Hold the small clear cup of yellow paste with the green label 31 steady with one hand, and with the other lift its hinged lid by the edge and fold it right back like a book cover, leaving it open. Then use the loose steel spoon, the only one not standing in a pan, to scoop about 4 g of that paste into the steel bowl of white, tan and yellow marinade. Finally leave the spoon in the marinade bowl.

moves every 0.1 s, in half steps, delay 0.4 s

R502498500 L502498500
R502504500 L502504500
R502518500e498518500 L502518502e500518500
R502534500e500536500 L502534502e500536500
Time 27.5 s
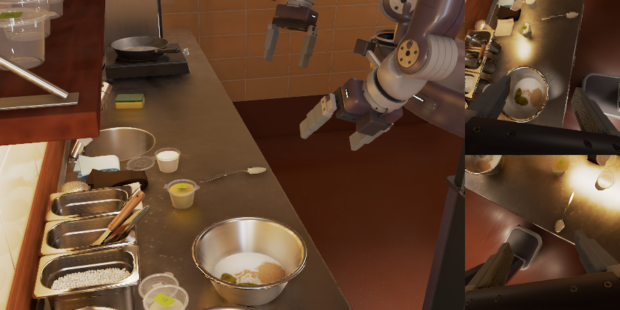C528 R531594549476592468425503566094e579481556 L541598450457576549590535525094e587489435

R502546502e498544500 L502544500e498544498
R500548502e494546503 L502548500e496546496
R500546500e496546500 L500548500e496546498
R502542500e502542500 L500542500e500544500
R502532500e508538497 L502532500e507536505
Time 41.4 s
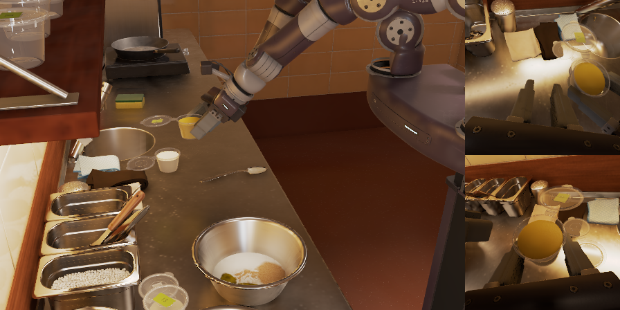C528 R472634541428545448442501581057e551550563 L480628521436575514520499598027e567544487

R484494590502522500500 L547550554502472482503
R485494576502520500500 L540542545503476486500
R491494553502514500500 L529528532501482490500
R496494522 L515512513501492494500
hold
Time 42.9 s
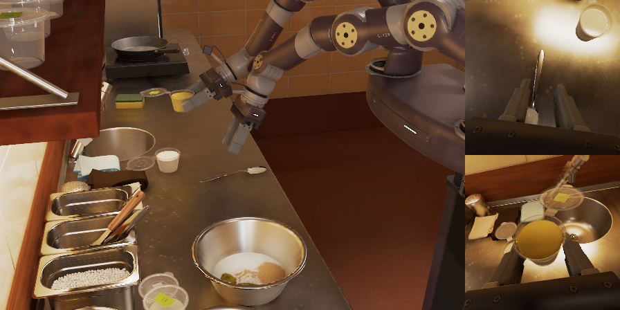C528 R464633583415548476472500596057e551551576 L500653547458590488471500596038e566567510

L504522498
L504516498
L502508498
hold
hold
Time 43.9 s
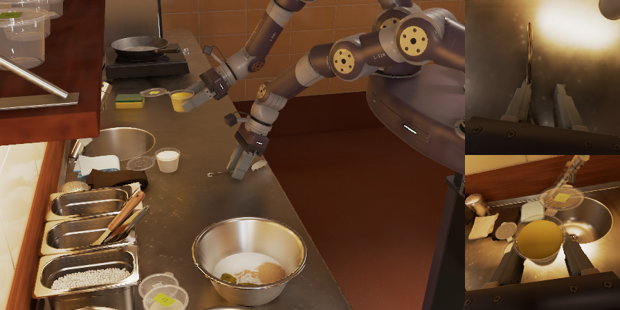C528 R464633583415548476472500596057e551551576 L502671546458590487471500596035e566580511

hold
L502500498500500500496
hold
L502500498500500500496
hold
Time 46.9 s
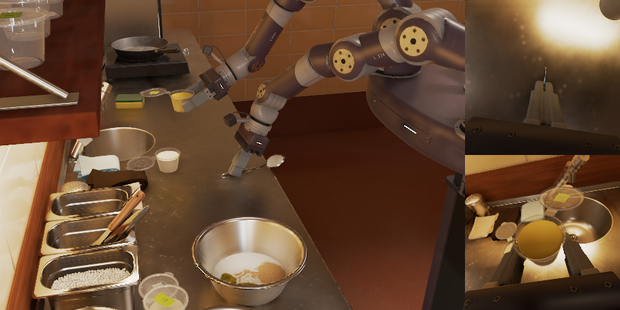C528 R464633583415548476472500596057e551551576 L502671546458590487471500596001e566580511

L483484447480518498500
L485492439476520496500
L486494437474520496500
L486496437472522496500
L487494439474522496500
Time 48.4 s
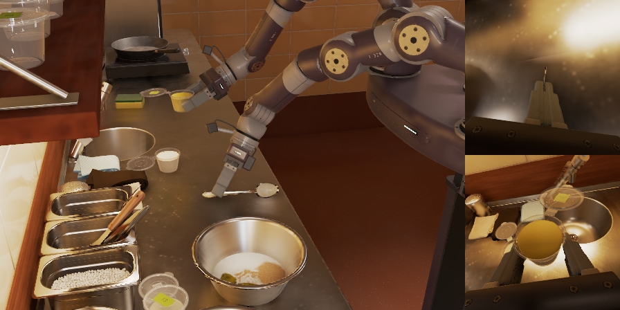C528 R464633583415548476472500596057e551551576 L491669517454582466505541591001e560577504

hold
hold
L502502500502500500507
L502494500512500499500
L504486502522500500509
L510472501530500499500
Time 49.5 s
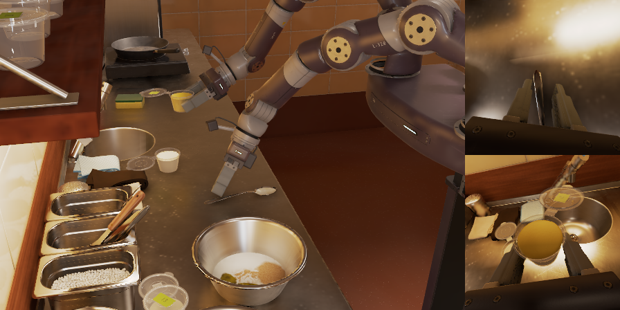C528 R464633584415548476472500596057e551551576 L492666518455586478506528596032e559568500

L530488499510500497500
hold
hold
hold
L504506500500492500500
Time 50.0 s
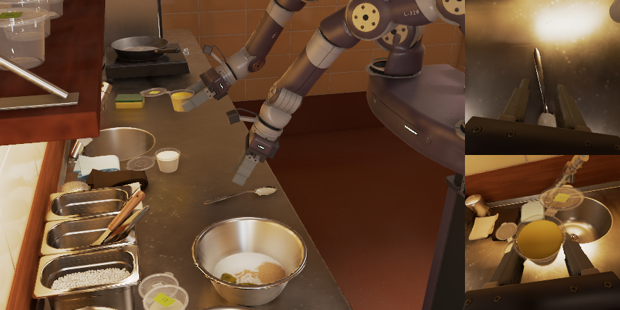C528 R464633583415548476473500596057e551551576 L506657518455589501506501600039e568552491

L504514500500482500497
L504522502502476500500
L504526504502472500500
L504530502500472500500
L504530502500474502500
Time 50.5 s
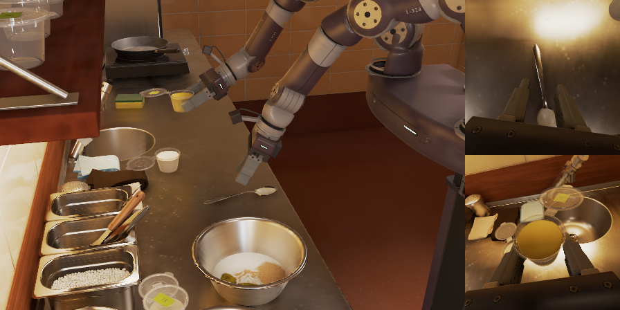C528 R464633583415548477473500596057e551551576 L506658518456590501503500600039e568552491

L502526502500482502500
L502524500500490500500
L504520498
L502512498
L502504500
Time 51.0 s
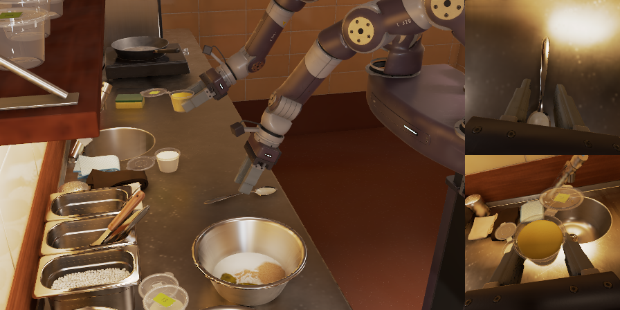C528 R464633583415548477473500596057e551551576 L507666519457590491478500598036e568561496

hold
L504500498
hold
hold
L502502498
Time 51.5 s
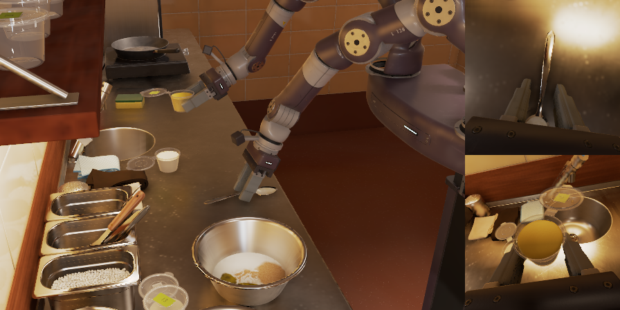C528 R464633583415548477473500596057e551551576 L507670519458590488474500597036e567566497

L500504496500500500496
L500506496
L500506496500500500496
hold
L500506498500500500496
hold
L500506496500500502496
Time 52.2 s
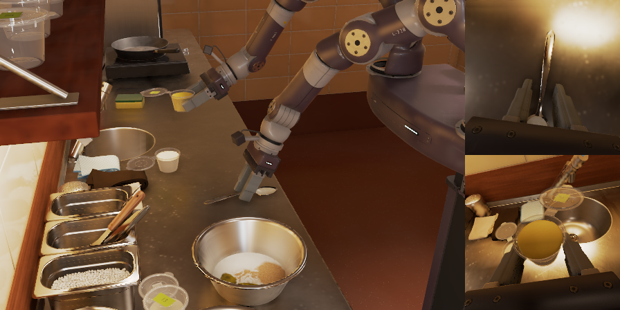C528 R464633583415548477473500596057e551551576 L507671519458590489474500597033e567566497

hold
L500506496500500500496
hold
L500506498500500500496
hold
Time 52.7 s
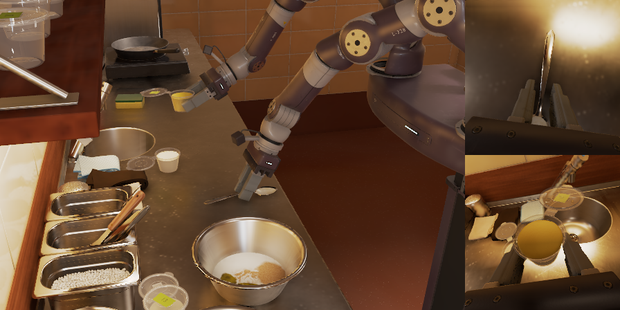C528 R464633583415548477473500596057e551551576 L507671519458590489474500597025e567566497

L500506496500500500496
hold
L500506496500500500496
hold
L500506496500498502496
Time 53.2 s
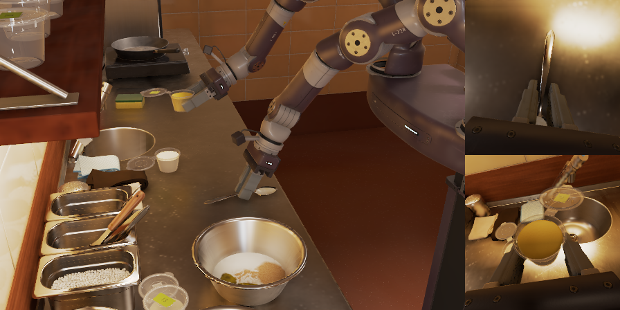C528 R464633583415548477473500596057e551551576 L507671519458590489474500597019e567566497

hold
L500506498500500500497
hold
L500506498
hold
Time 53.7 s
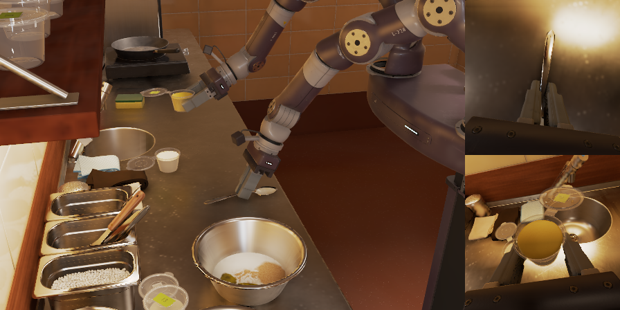C528 R464633583415548477473500596057e551551576 L507671519458590488474500596010e567566497

L502506496500500500497
L504506496500500500505
hold
hold
hold
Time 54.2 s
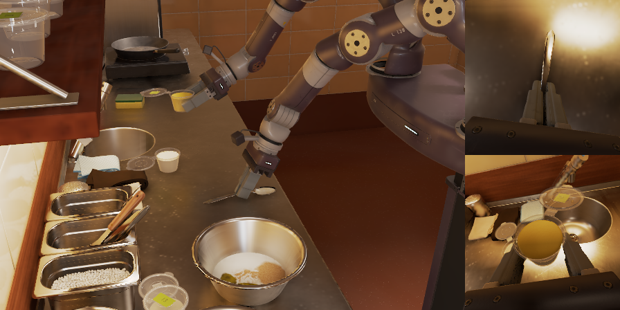C528 R464633583415548476473500596057e551551576 L506671519458590488474500596007e567566497

hold
R508498473500494500500 L504496496
R513498447500486500500 L502484496500502500500
R518498426500482502500 L498456498500508504500
R521498414500480502500 L494432499501516510500
R522500410500478500500 L488418497501522514500
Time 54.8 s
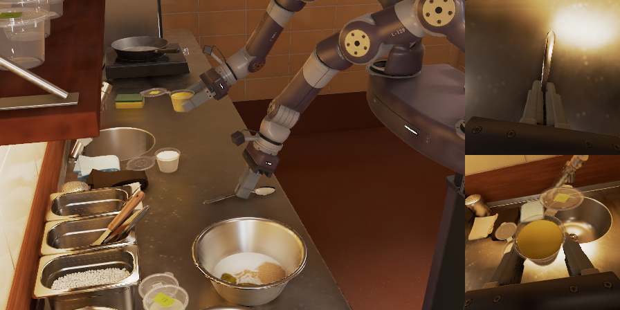C528 R464633583415548476473500596057e551551576 L507671519457590488474500596007e567566497

R524500410500478500500 L479410494501526516500
R522500410498478500500 L469408489501530516500
R522500412498478500500 L460412483502532518500
R522500412500478500500 L452414478504532520500
R522500410500476500500 L446416475504530520500
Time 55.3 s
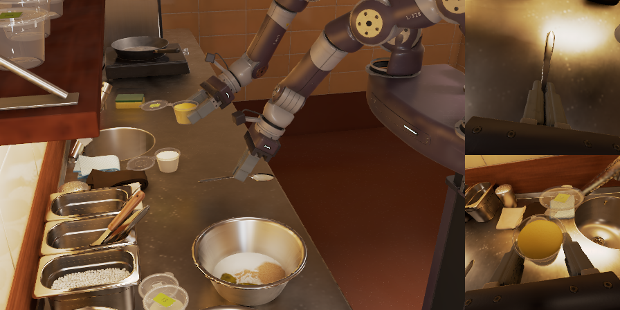C528 R468634561421548462456499590057e551549569 L504655519449586496488497599007e570556493

R522500412498476500500 L445418473502530518500
R522502412498478500500 L445418473502532518500
R524502412500478500500e499506466 L445418473504532520500
R524500412500478500500e501508466 L447420472504530520500
R525498414500478500500 L454440476501528516500
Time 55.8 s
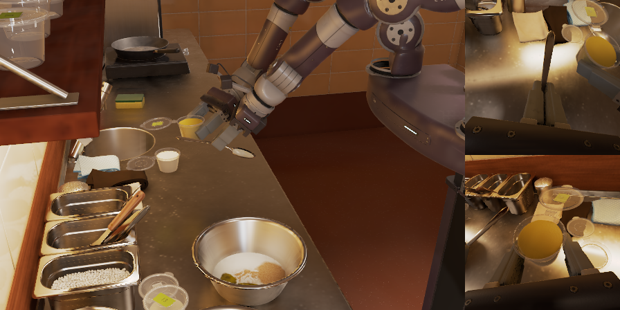C528 R473634539430548448440499580057e550548561 L492634515438577514516495599007e574543481

R523500416500480500500 L458466484501524514500
R520502428498482498500 L465494489503516512500
R519500438496486496500 L473508492503512508500
R516498450493490495500 L482514496501508506500
R514496459493492493500 L488512497501506506500
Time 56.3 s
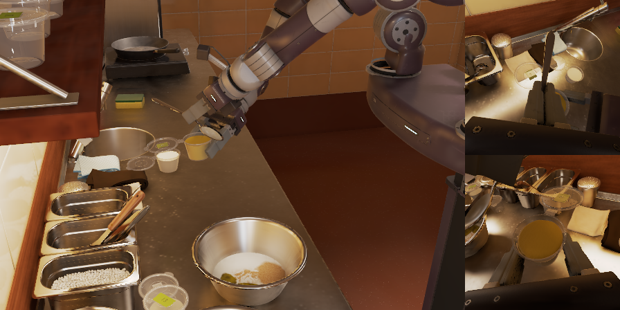C528 R479635512443548433424500565057e550549551 L476613508433565537547498588007e570535471

R513496467493494493500 L496508498
R510496475495496492500
R507498487 L504498500
hold
R504498500498500500500
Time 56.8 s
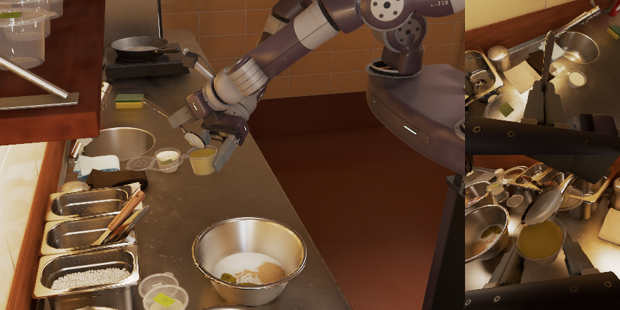C528 R483635497454548425417507556057e548550544 L469615506433560544555500583007e565542468

hold
hold
hold
hold
hold
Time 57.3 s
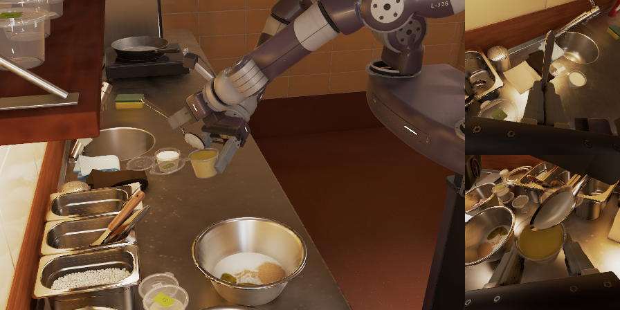C528 R483635494456547424417510555057e547550543 L469615506433560544555500583007e565543468

L502496502
hold
hold
hold
L508506495504502500500
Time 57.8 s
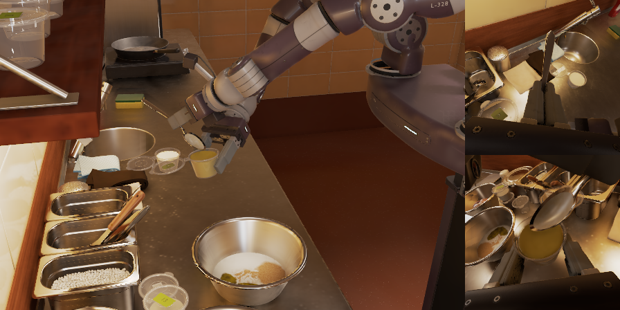C528 R483636494456547424417510555057e547550543 L469616506433560544555500583007e565543468

L514516495508506499500
L517520492510508499500
L519522492510506497500
L517524492
L512520495502502500500
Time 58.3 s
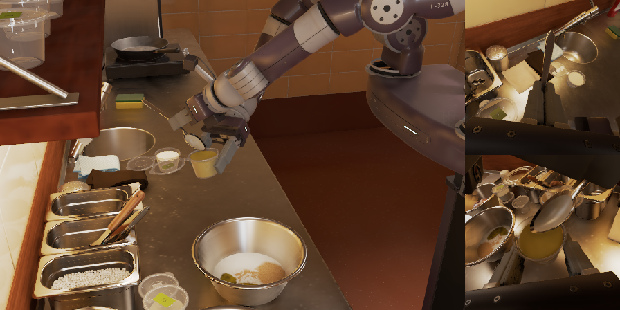C528 R483635494456547424417510554057e547550543 L470617506434559546556498583007e565544468

R502496500 L510516495
L508514495
hold
L504500498
hold
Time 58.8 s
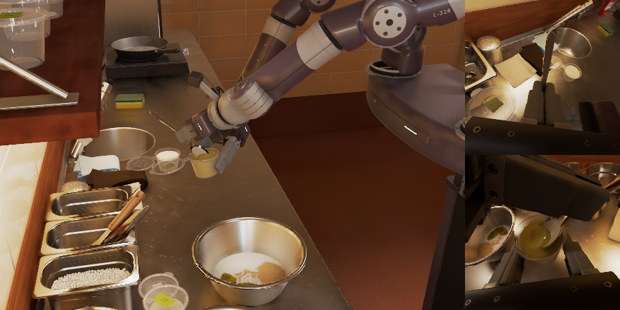C528 R483636494456547424417510555057e547550543 L473623505437557552559493580007e566549465

hold
hold
hold
hold
hold
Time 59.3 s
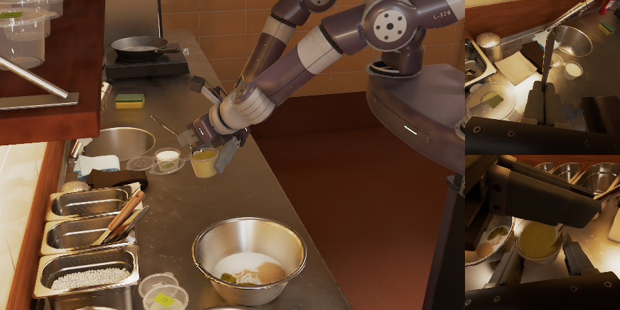C528 R483635494456547424417510554057e547550543 L474625504437557552559493580007e566550465

hold
hold
hold
hold
hold
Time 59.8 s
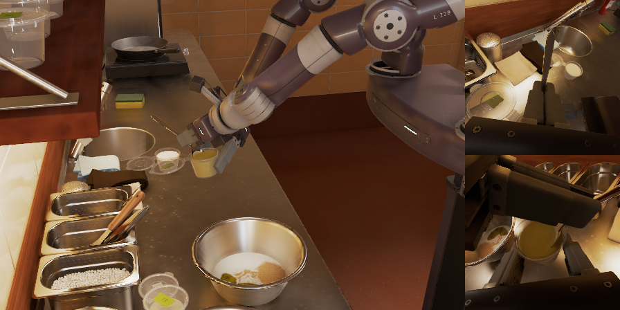C528 R483635494456547424417510555057e547550543 L474625504437557552559493580007e566550465

hold
L502500500495500492500
L500504502491500485500
L498508504486500479500
L498508504484500475500
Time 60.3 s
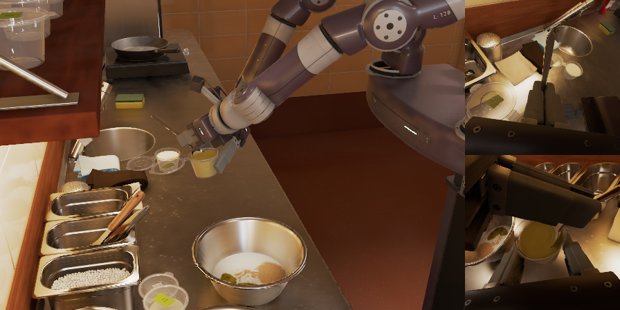C528 R483635494456547424417510555057e547550543 L474625504437557552559493580007e566550465

L498506502484500473500
L500504502481500472500
L498504504482500474500
L498502504484498475500
L496496502488498483500
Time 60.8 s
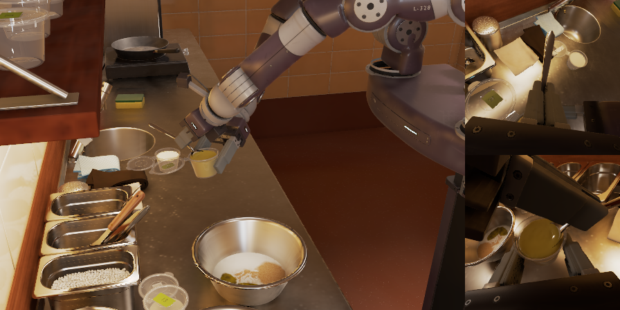C528 R483635494456547424417510555057e547550543 L473627505446571546558492581006e558543468

L496490502493498493500
R504498498 L498490502498500496505
hold
hold
hold
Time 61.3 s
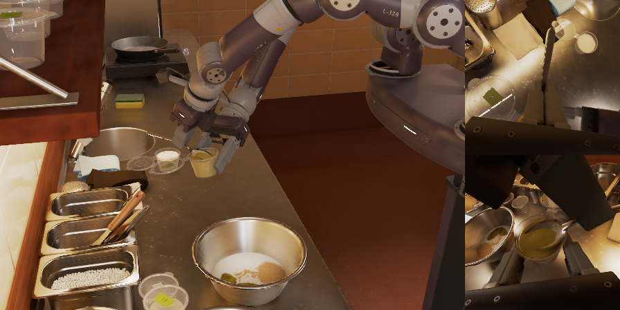C528 R483635494456547424417510555057e547550543 L471627506466588532556491582006e549539473

hold
hold
hold
hold
hold
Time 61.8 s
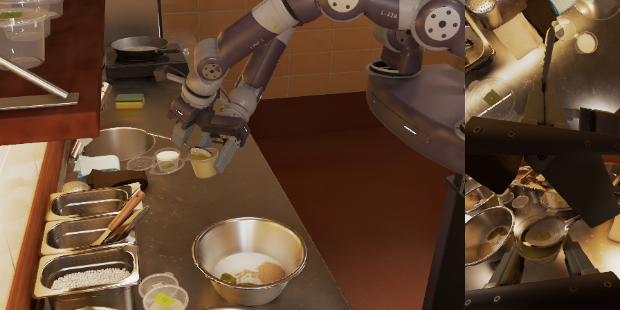C528 R483635494456547424417510554057e547550543 L471627506467589532556491582006e549540473

hold
hold
hold
L504498498504500504492
L506498495507500505500
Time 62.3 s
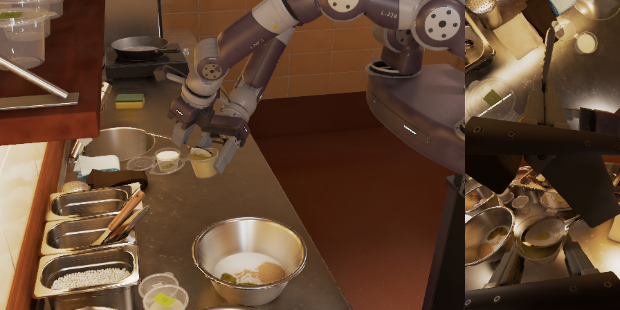C528 R483635494456547424417510555057e547550543 L471627506467589532556491582006e549540473

L506498495510500505500
L506498495512502505500
L505498493512502505500
L505498493513500507500
L506498495510500505500
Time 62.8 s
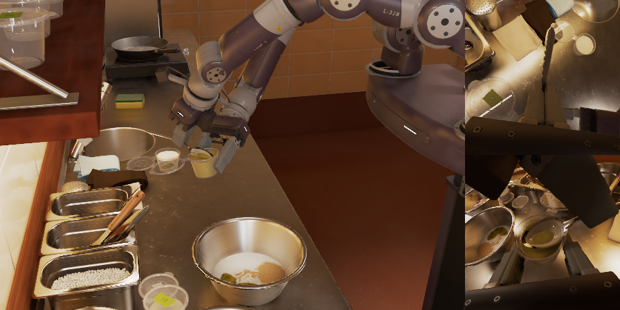C528 R483635494456547424417510554057e547550543 L471627506465587534556490582006e549539472

L506498495508502503500
hold
L504500498498500498500
L504500498496500496500
L502500500495500494500
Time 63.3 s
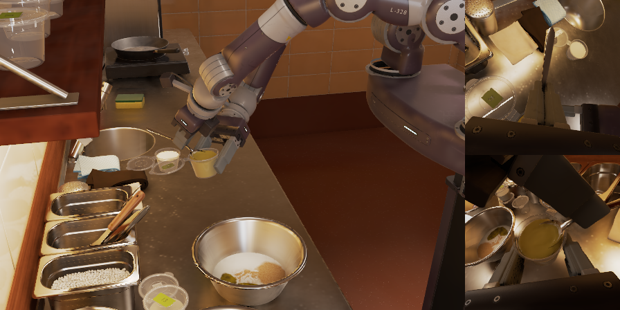C528 R483635494456547424417510554057e547550543 L472627505461581545557483580006e550539469

L502502500495500494500
L504502500497500494500
L504502500497500494500
L504502500495500494500
L504502500495500494500
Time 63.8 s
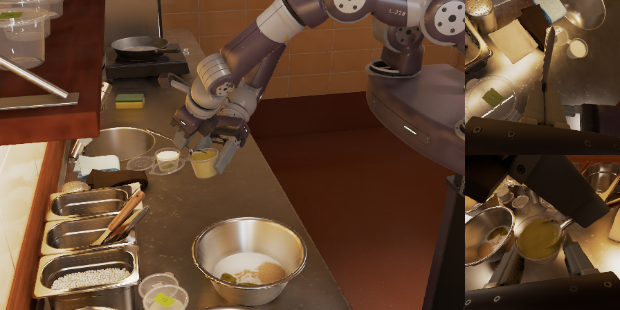C528 R483636494456547424417511555057e547550543 L472627505464582544557483580006e550539469

L502500500495500494500
L504502500497500494500
hold
L504500498498500498500
hold
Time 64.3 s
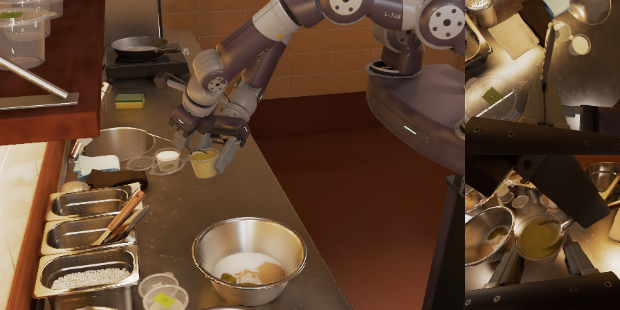C528 R483636494456547424417511555057e547550543 L472628505468585541556483581006e548540470

hold
hold
L504500500500502500500
hold
hold
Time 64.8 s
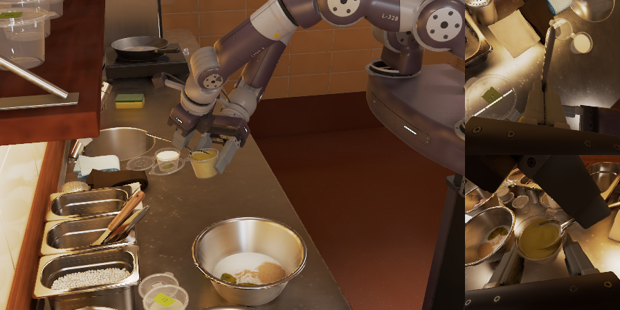C528 R483636494456547424417511555057e547550543 L472628505470587539555483581006e548541470

hold
hold
hold
hold
hold
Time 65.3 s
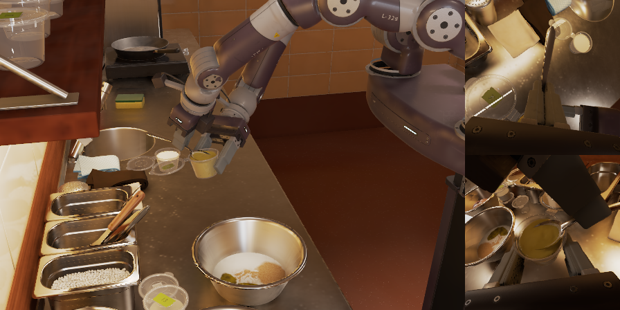C528 R483636494456547424417511555057e547551543 L472628505470587540556483581006e548541470

L504500498500500498500
L504500500500500496500
L502502500497502492500
L502500500497502492500
L504500500497500492500
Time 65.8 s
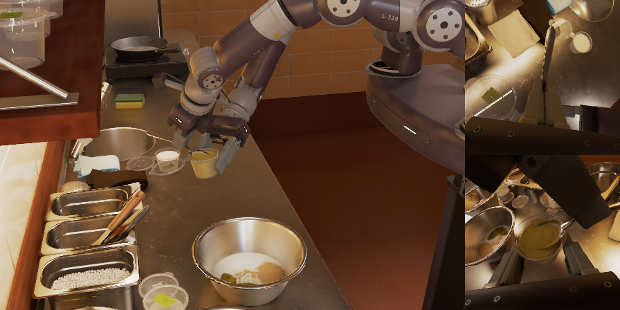C528 R483636494456547424417511555057e547551543 L472628505470587540556482581006e548541470

L504500500497500492500
L504502500497502492500
L502500500497502492500
L504500500495500492500
L504498500495500492500
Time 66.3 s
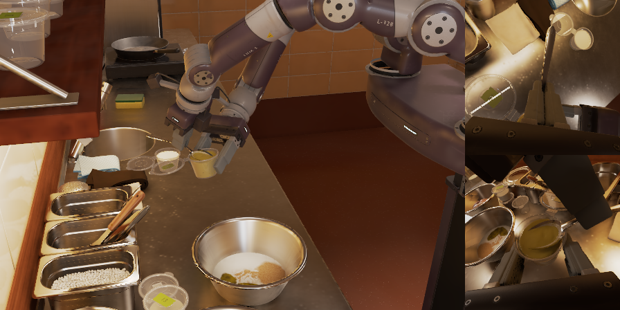C528 R483636494456547424417511555057e547550543 L472628505476589538555480581006e546543470

L502496500497500492500
L502492500497500494500
L502486500498500498500
L500484500
L502488500
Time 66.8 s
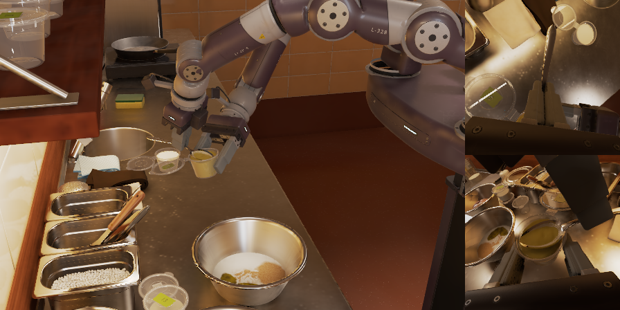C528 R483635494456547424417511555057e547550543 L472629505482592535554479582006e544547472

L504494500
hold
hold
hold
hold
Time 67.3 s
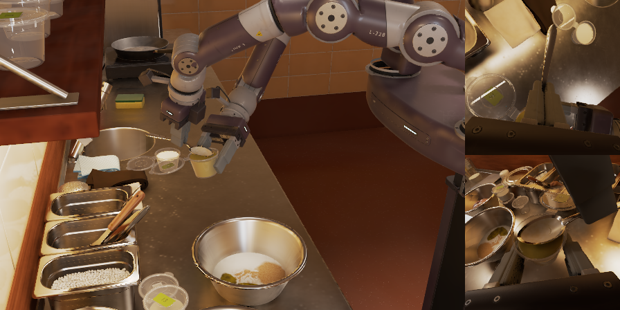C528 R483635494456547424417510555057e547550543 L471626505485593533554479582006e544548472

hold
hold
hold
hold
hold
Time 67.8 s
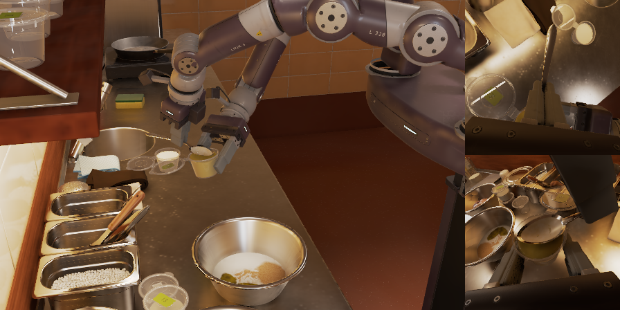C528 R483635494456547424417510555057e547550543 L471626506485593533554479582006e544548472

hold
hold
hold
hold
R506498495 L504492496500500504500
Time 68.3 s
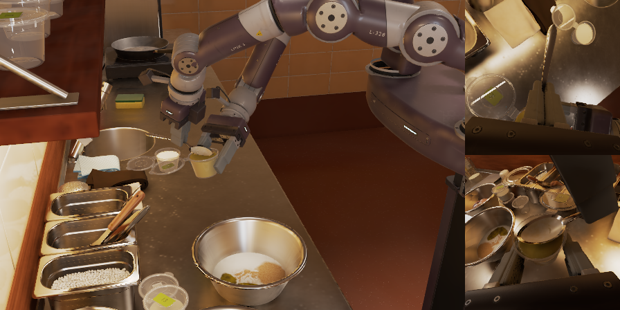C528 R483635494456547424417510555057e547550543 L471626506485593533554479582006e544548472

R509498489 L507488489499500506500
R516496479500498500500 L514484479499500508500
R523496470 L519486470499500506500
R529498461500496500500 L527490460
R532498453 L532496451500498500500
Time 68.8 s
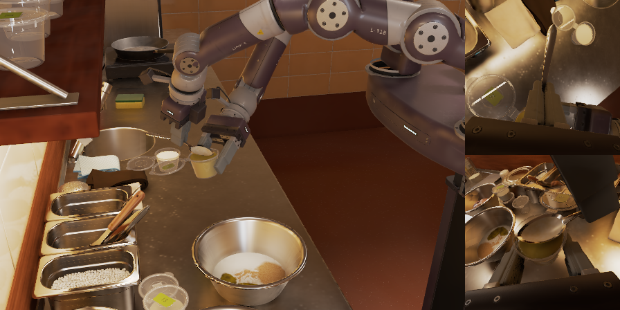C528 R484636494456547424417510554057e547550543 L471626505483593533554480582006e544547472

R536498449500496500500 L535498447500496500500
R537496447500496502500 L537498443500496500500
R539496446500494500500 L537498443500496500500
R539498446500494500500 L537498443498496498500
R538498449500496500500 L535498445498496498500
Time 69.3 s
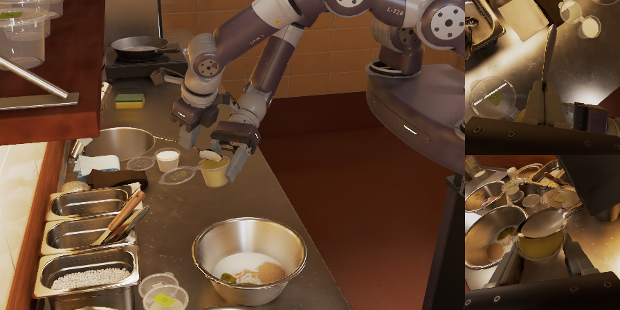C528 R490636483458547423416510552057e550550538 L477624495479592533554483583006e549536467

R534498455500496500500 L534498449500496500500
R529498461 L529498459500496500500
R523496470498496500500 L523498468
R518496480 L516498477
R511498489 L509498487
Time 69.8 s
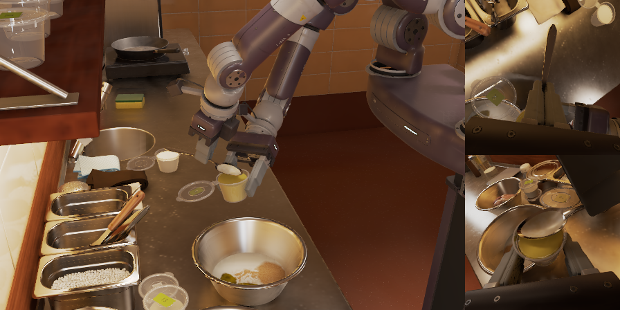C528 R500635468461548421413510549057e555549530 L487624479477592532550483585006e555528459

R506498495 L506498495
hold
hold
hold
R502498500
